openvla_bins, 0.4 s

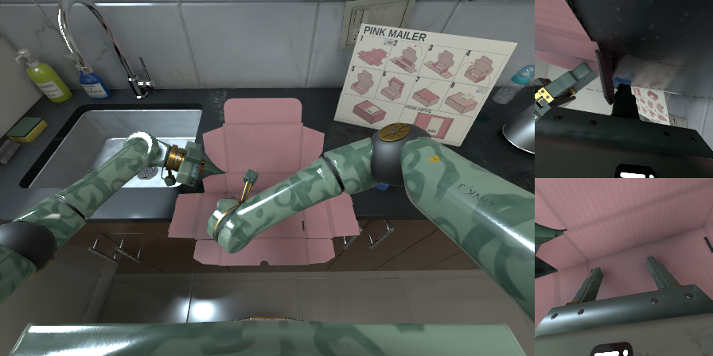R -52 64 604, 4 -11 99, 100 5 -4, 78. L -119 -13 630, 88 27 38, 0 -82 58, 0. Base. Head 0 54. Camera 1406, 0 -58 -81

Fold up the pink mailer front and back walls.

128 122 130 128 128 128 181 58 127 123 168 127 132 0 128 128 128 128 128
